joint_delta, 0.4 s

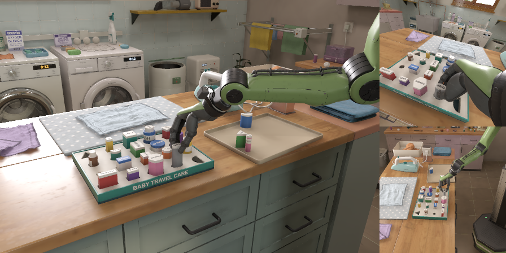R joints 2 20 86 -51 66, 525 -326 80, 29 25 -92, 61 -79 -2, 11, tips 16 34 124, 23 61 125, 7 60 125, -10 42 56. Torso joints 928. Base. Camera 432 449 467, 8 -92 -39, -100 -9 2

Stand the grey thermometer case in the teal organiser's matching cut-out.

R502497481517497489t501511497i499495498m500494498r500500500 B500500500
